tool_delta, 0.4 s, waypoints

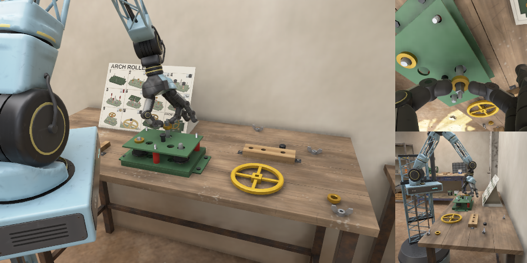R -112 390 951, 20 95 -22, 81 -4 58, 25, tips 0 -26 158, 30 102 174, 0 22 160, -30 95 176. Base. Camera 510, 0 40 92, 100 1 0

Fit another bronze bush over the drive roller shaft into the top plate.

R509499527500500500485t500509496i500500500m500487494r500500500 B500500500
